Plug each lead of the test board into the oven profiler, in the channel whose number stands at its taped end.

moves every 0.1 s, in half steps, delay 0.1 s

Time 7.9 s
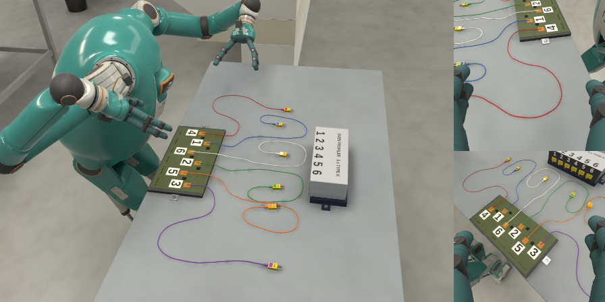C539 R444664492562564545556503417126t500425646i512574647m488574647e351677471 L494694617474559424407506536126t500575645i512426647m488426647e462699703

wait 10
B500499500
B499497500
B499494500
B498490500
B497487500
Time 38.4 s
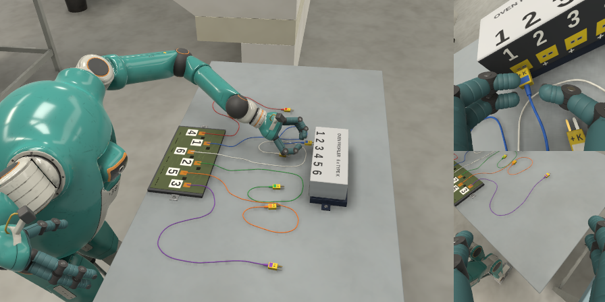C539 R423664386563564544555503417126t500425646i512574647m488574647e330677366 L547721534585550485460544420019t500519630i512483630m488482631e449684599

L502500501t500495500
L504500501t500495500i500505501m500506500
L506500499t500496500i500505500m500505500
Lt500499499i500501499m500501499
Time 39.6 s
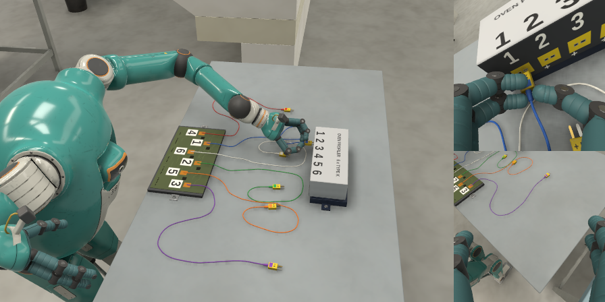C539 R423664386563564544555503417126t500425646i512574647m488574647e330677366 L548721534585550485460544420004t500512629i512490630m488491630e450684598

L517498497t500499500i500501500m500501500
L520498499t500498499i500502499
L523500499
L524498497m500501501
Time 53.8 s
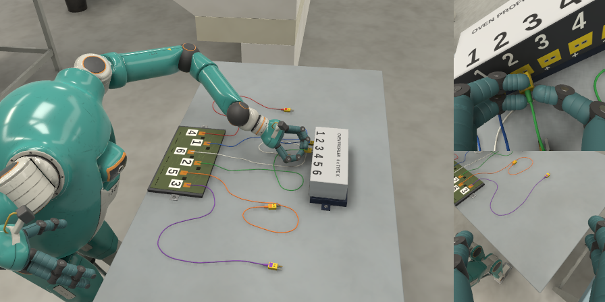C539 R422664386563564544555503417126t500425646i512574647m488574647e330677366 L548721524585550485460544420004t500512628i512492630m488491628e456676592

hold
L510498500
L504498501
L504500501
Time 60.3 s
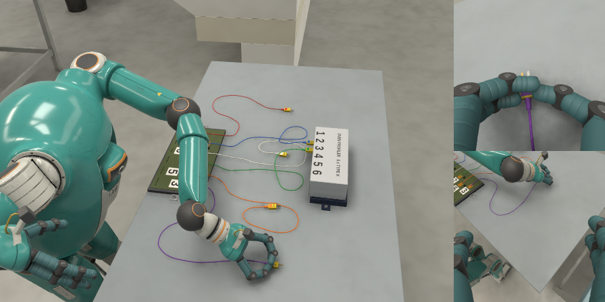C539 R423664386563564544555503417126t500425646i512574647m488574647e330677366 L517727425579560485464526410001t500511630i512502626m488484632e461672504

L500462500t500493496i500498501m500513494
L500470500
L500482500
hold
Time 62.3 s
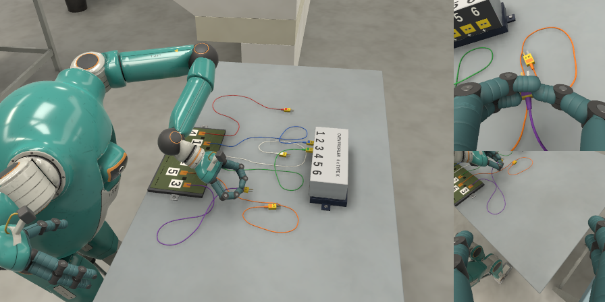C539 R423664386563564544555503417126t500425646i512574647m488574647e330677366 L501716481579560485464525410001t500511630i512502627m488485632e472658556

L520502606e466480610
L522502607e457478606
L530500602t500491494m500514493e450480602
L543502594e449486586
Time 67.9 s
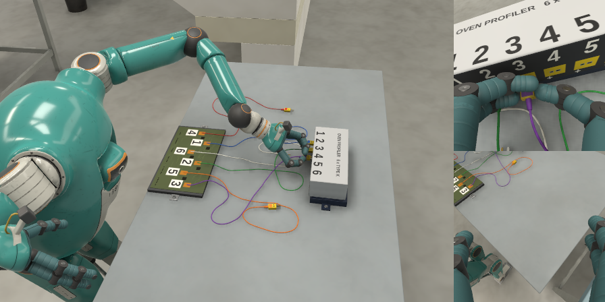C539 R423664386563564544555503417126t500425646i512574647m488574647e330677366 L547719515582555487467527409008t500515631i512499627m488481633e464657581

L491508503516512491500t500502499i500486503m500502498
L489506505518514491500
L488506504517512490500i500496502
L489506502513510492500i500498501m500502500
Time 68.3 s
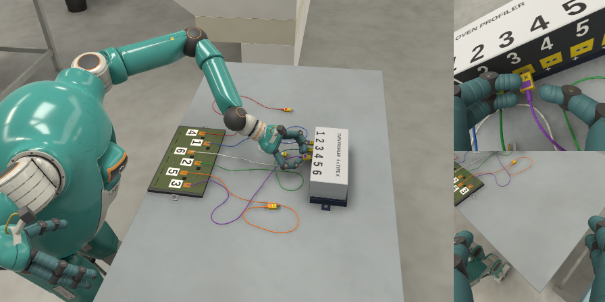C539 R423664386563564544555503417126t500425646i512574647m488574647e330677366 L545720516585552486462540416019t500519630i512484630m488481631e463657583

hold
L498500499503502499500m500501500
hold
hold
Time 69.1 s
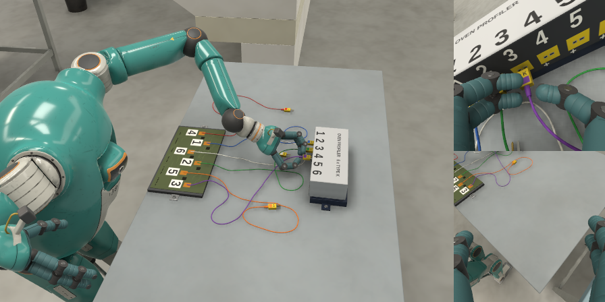C539 R423664386563564544555503417126t500425646i512574647m488574647e330677366 L544721516585550486460545420011t500515630i512487630m488486631e463658583

L503500499t500499500i500501500m500501500
L503500499t500500499i500502500m500502499
L503498499t500498500m500501500
L503500499t500499499m500502499
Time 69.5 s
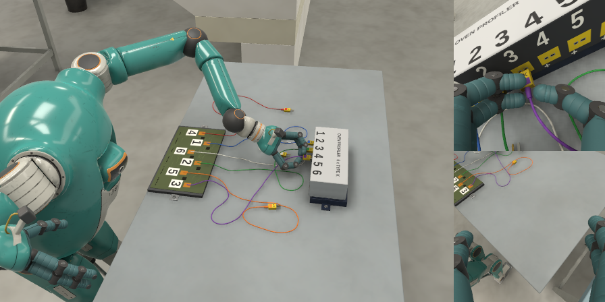C539 R423664386563564544555503417126t500425646i512574647m488574647e330677366 L545721516585550486460545420007t500513629i512489630m488489631e463658583

L506500499t500497499i500502499m500503499
L508500498t500499500i500501500m500501500e503494492
L510498500t500498499i500502499m500502499
L513498499
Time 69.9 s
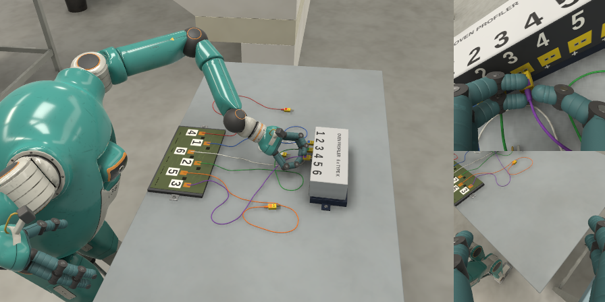C539 R423664386563564544555503417126t500425646i512574647m488574647e330677366 L545721516585550486460544420004t500511629i512490630m488491630e463658582

L517502500
L520500499
L523498499m500500501
L523496499
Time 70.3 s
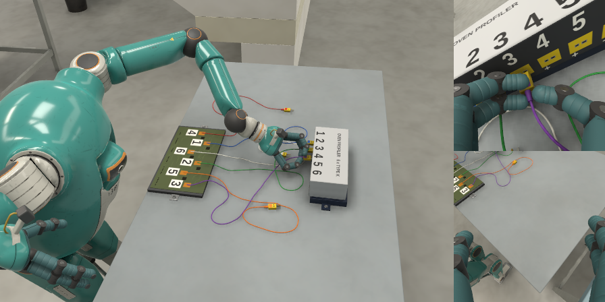C539 R423664386563564544555503417126t500425646i512574647m488574647e330677366 L546721515585551485460544420003t500512627i512491630m488492628e464657581

L520498499
L516498498
L510498500
L504498501
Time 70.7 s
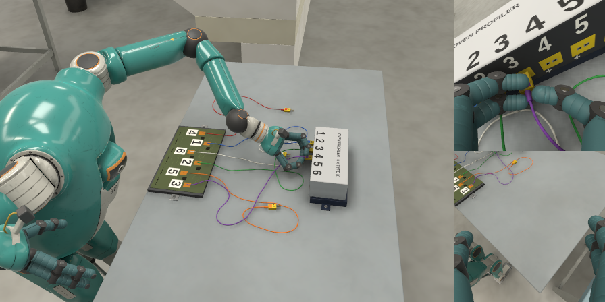C539 R423664386563564544555503417126t500425646i512574647m488574647e330677366 L547721515585551485460544420003t500512627i512492629m488492628e464657581

L504498501
L504498501
Lm500501501
Lt500498500
L502498501
L488492504t500499500
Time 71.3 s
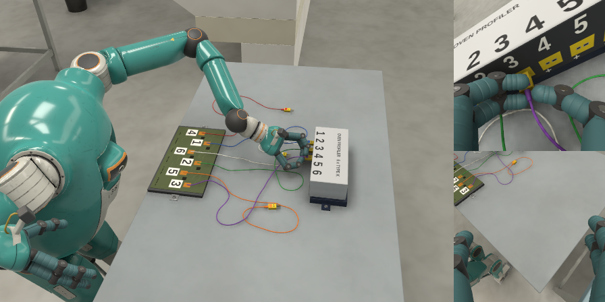C539 R423664386563564544555503417126t500425646i512574647m488574647e330677366 L547721515585550485460544420003t500511628i512492629m488492629e464658581

L472482510t500501499i500499500m500499499
L465460522499498502500t500503500i500497500m500498499
L473446540498498503500t500509500i500490500m500490500
L487456566497498505500t500508501i500490501m500490501e461456551
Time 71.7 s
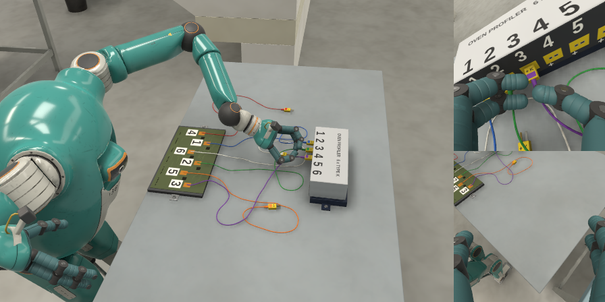C539 R423664386563564544555503417126t500425646i512574647m488574647e330677366 L541714519585551486461544419005t500512628i512490629m488491629e461654586

L496480591496496507500t500507501m500492502
L500494604494496506500m500496501
L500500604493496507500m500498501
L500502604494494508500
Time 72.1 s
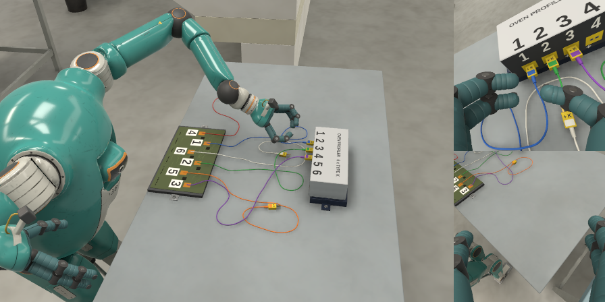C539 R423664386563564544555503417126t500425646i512574647m488574647e330677366 L540710538583553486461539417021t500520629i512481630m488482630e451648598

L501500605494494508500e450482541
L501502605494496508500e452480535
L501500605494496508500e456484533
L501500605494494508500e458484522
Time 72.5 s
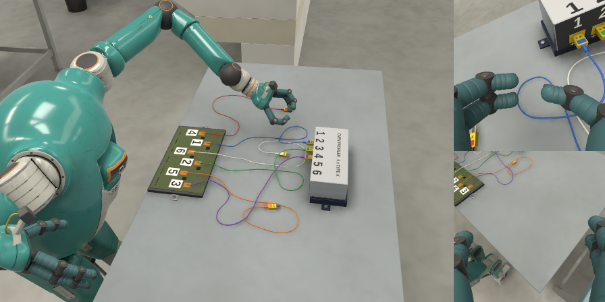C539 R423664386563564544555503417126t500425646i512574647m488574647e330677366 L539710561581558486462533414022t500521629i512481630m488481630e440645608

L500504604494494508500e464482517
L501510602496496507500e472484513
L500520597497496505500e485486504
L503532574496498502500e499502502
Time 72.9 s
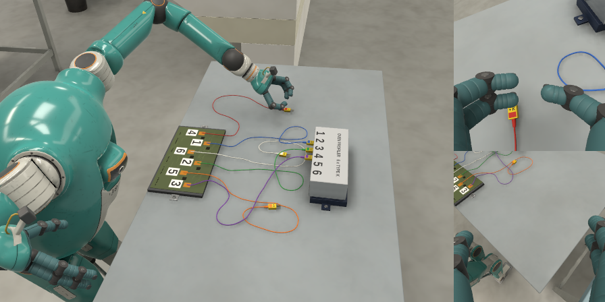C539 R423664386563564544555503417126t500425646i512574647m488574647e330677366 L539712583578561487463527411022t500521629i512481630m488481630e432642612

L500554546e508524503
L499550523
L499532509
L499516502
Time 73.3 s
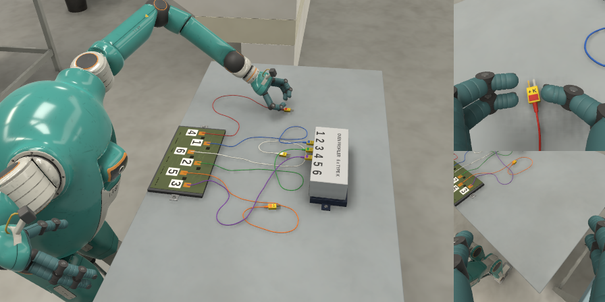C539 R423664386563564544555503417126t500425646i512574647m488574647e330677366 L539722592577562486464525410022t500520629i512481630m488481630e432644613

hold
hold
hold
L501508498500498500500
L504516498500496500500
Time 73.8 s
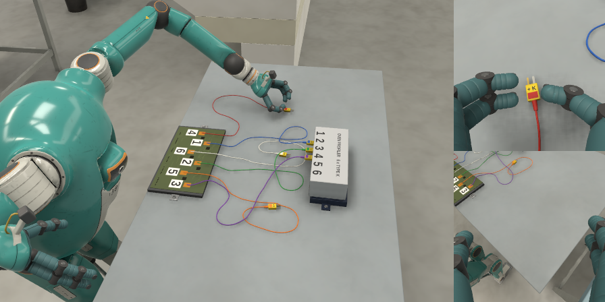C539 R423664386563564544555503417126t500425646i512574647m488574647e330677366 L539723592578562486464526410022t500520629i512481630m488481630e432647613

L503522499
L502520501500498500500
L500516500
L498512499
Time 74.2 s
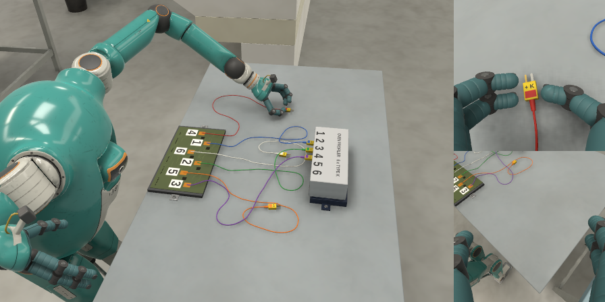C539 R423664386563564544555503417126t500425646i512574647m488574647e330677366 L539727592578562488466526410022t500520629i512481630m488481630e433651614

hold
L500506500t500500501
hold
Lt500501501
Lt500496501i500504500m500504500
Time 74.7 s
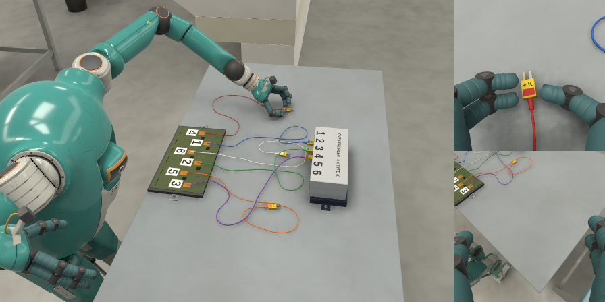C539 R423664386563564544555503417126t500425646i512574647m488574647e330677366 L539728592578562488466525409022t500520629i512481630m488481630e433652614

Lt500495500i500505500m500505500
hold
Lt500496500i500505500m500505500
L501504503i500505500m500505500
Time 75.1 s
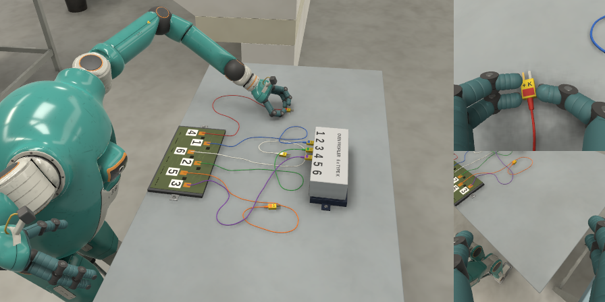C539 R423664386563564544555503417126t500425646i512574647m488574647e330677366 L539728592578562488466525409013t500515629i512485630m488486631e433652614

Lt500497500i500505500m500505500
Lt500502500i500505500m500499500
Li500505500m500499499
Li500505500
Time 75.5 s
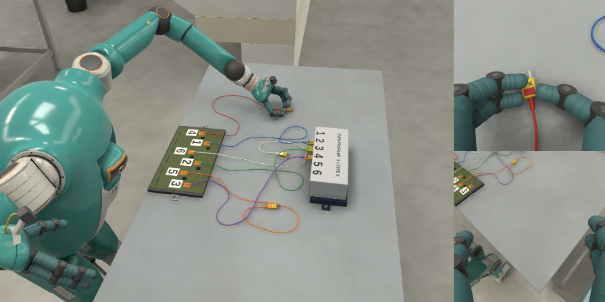C539 R423664386563564544555503417126t500425646i512574647m488574647e330677366 L539728592578562488466526410009t500515630i512491630m488487631e433652614

Lt500499500i500499500m500501500
Lt500493497i500503498m500506498
Lt500487493i500507495m500511495
L500502500t500484490i500511493m500514493
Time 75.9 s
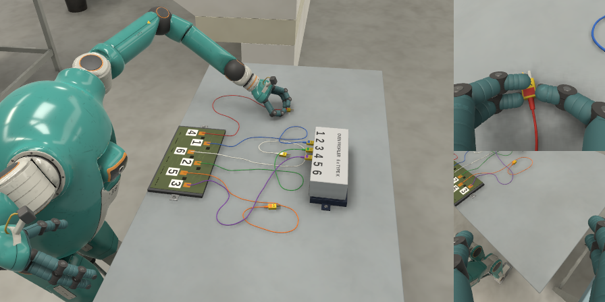C539 R423664386563564544555503417126t500425646i512574647m488574647e330677366 L539728592578562488466525410007t500514629i512494630m488487631e433652614

L499494502t500485490m500514492
L501484503t500485490i500506497m500517491
L502470501t500489493i500501501m500516492
L501462498t500492496i500498503m500513494
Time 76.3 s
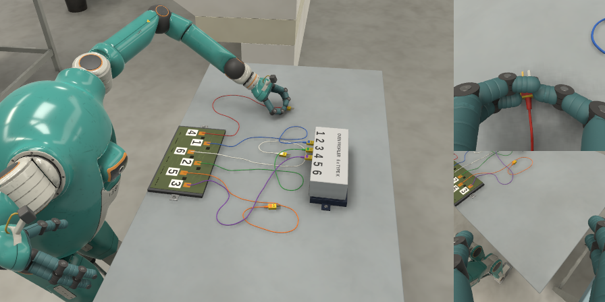C539 R423664386563564544555503417126t500425646i512574647m488574647e330677366 L539726592578562488466526410002t500512629i512502625m488485632e432651614

L500462500t500494496i500497502m500512494
L500470500
L500482500
hold
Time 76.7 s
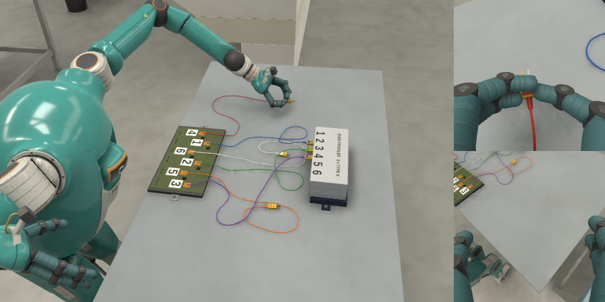C539 R423664386563564544555503417126t500425646i512574647m488574647e330677366 L539718592578562488466526410003t500512630i512499627m488486632e432645613

hold
hold
L488502489
L474500475
L456498458
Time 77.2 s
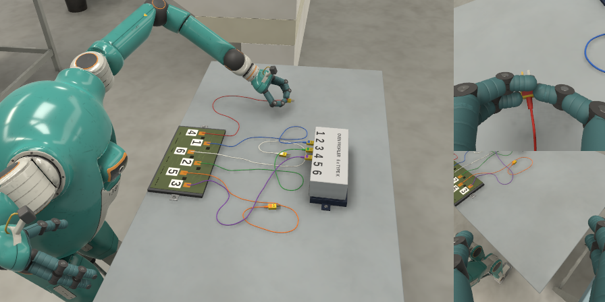C539 R423664386563564544555503417126t500425646i512574647m488574647e330677366 L538718591578562488466525410003t500512630i512499628m488486632e431644614

L443496445499500502500
L437496433e472496513
L437496421
L443496413
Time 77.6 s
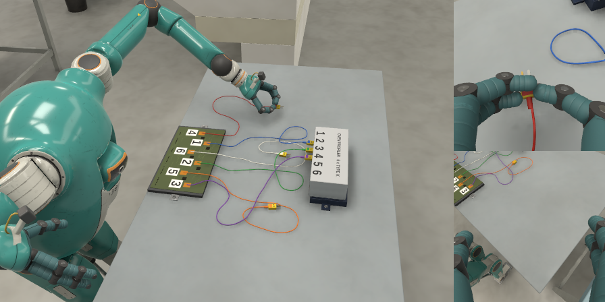C539 R423664386563564544555503417126t500425646i512574647m488574647e330677366 L527718580577562488466525410003t500512630i512499628m488486632e424646617

L452498410
L464498403
L475498398e554508474
L480500397499498502500e565508464
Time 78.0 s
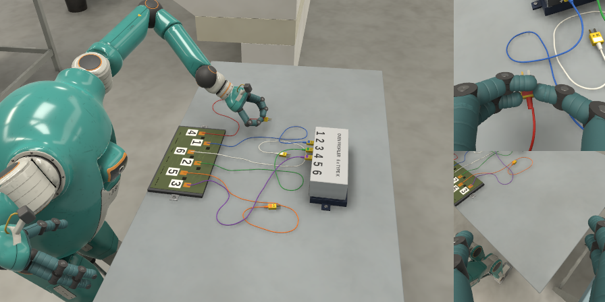C539 R423664386563564544555503417126t500425646i512574647m488574647e330677366 L518717563577562488466525410003t500512630i512499628m488486632e427647616

L481498396e571512456
L480500397e571514452
L482498398e573514443
L492498398e575514432
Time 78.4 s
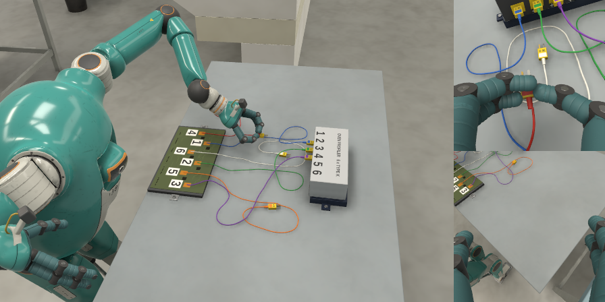C539 R423664386563564544555503417126t500425646i512574647m488574647e330677366 L513717538577563489466525409003t500512630i512499628m488486632e442650607

L506496398e574512420
L535496413e562508423
L564494430e548504433
L584500451e536506443
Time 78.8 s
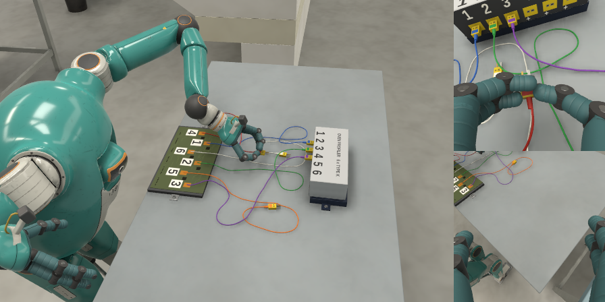C539 R423664386563564544555503417126t500425646i512574647m488574647e330677366 L515716517577563489466525409003t500513630i512499628m488486632e457652592

L591506465t500492495i500501499m500513493e529508450
L586510476t500490494i500502499m500514492
L572518486t500489493i500504498m500516491
L553514493t500487491i500504497m500517490
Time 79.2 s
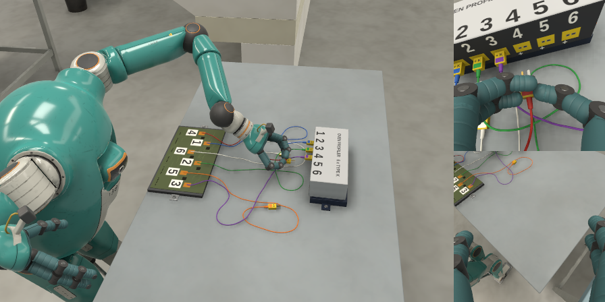C539 R423664386563564544555503417126t500425646i512574647m488574647e330677366 L534717508576563489466524409003t500512630i512499627m488486632e464654580

L535508495t500486490i500504497m500518489
L517504497t500486491i500503498
Lt500490494i500500501m500515492
Lt500493496i500497502m500513494
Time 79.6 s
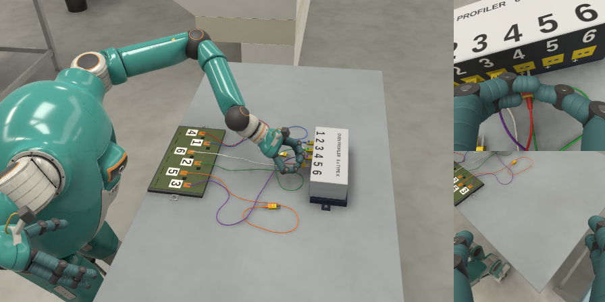C539 R423664386563564544555503417126t500425646i512574647m488574647e330677366 L542719507576563488466524409002t500512630i512502626m488485632e466656576

Lm500513493
hold
L502500501
L506500499499500502500
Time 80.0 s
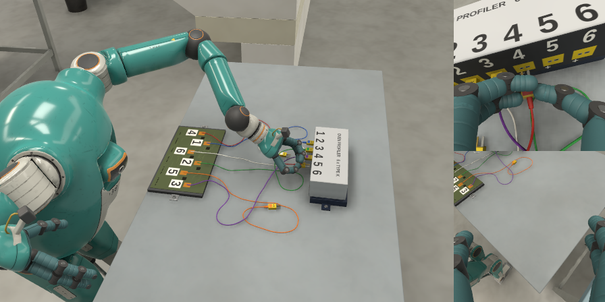C539 R423664386563564544555503417126t500425646i512574647m488574647e330677366 L542719507577563488466524409003t500513631i512499627m488486632e466656576

L506500499
L506500499
L506500499
L506500499
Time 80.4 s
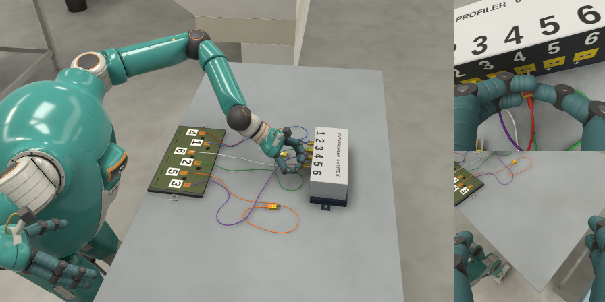C539 R423664386563564544555503417126t500425646i512574647m488574647e330677366 L543719507576564488466524409003t500513631i512499628m488486632e466656576

L504500498
L504500498
Lt500492494i500501499
Lt500490493i500502498m500514492
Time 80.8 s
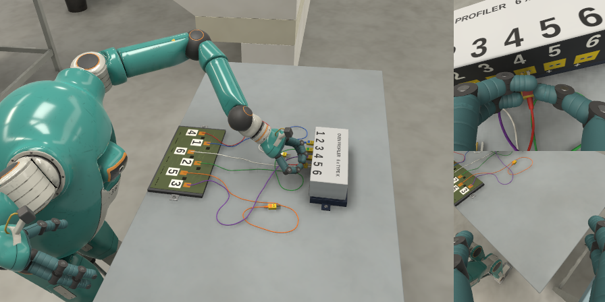C539 R423664386563564544555503417126t500425646i512574647m488574647e330677366 L544719507576564488466523409003t500513631i512499628m488486632e467657575

Lt500488492i500503498m500515492
Lt500487491i500504498m500516491
Lt500485490i500504498m500518490
L504500501t500484488i500505497m500519488
